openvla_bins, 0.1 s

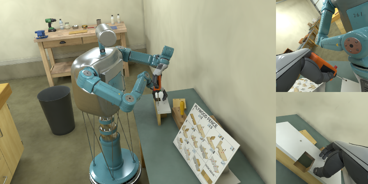R 159 51 1803, 8 87 48, 100 -8 -2, 40, tips 15 19 124, 21 74 126, 4 75 125. L 133 -52 1616, 7 89 45, 60 -40 69, 34, tips 28 -21 124, 19 -72 126, 3 -67 125. Base. Camera 1055, -8 -88 -47

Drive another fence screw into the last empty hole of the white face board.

128 128 128 128 128 128 108 128 128 128 128 128 128 128 128 128 128 128 128 128 128 128 51 128 128 128 128 128 128 128 128 128 128 128 128
